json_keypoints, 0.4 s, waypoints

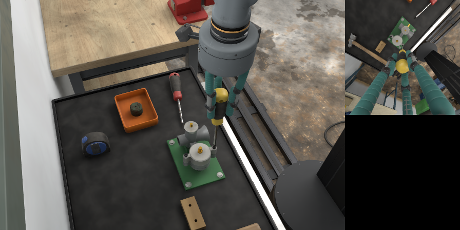R 617 32 1202, 0 0 -100, -15 -99 0, 31. Base. Camera 850 457 1775, -18 -60 -78, -95 32 -2
{"arm": {"points": [616.7, 31.8, 1322.2, 620.5, 56.8, 1202.1, 612.8, 6.4, 1202.2]}, "base": [0.0, 0.0, 0.000]}

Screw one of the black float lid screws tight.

{"arm": {"points": [617.0, 33.4, 1328.2, 618.0, 42.4, 1208.1, 615.6, 22.3, 1208.3]}}
